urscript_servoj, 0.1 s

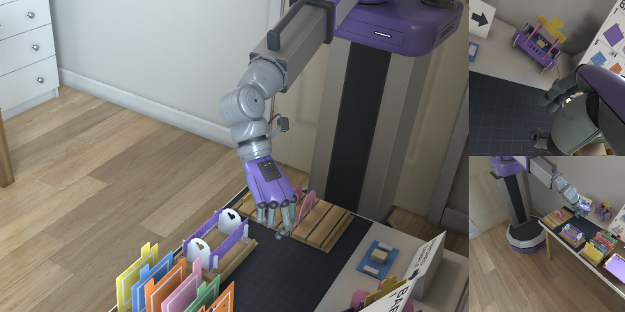R joints -6 74 171 39 -60 -76, 703 173 826, -1 2 -100, 40 92 2, 32, tips 15 24 122, 24 71 123, 6 72 123, -9 32 78, -18 32 70. Torso joints 705. Camera 1427 553 1494, -70 -47 -54, -58 81 5
servoj([-0.0962, 1.2906, 0.171, 0.6757, -1.0528, -1.3350])
rq_move(166)
set_thumb([0.015, 0.024, 0.122])
set_index([0.024, 0.071, 0.123])
set_middle([0.006, 0.072, 0.123])
set_ring([-0.009, 0.032, 0.078])
set_little([-0.018, 0.032, 0.070])
set_torso([0.705])

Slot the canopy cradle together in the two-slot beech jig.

servoj([-0.2255, 1.2579, 0.103, 0.5354, -0.7721, -0.9080])
rq_move(158)
set_thumb([0.015, 0.022, 0.122])
set_index([0.024, 0.073, 0.123])
set_middle([0.006, 0.073, 0.123])
set_little([-0.018, 0.032, 0.071])
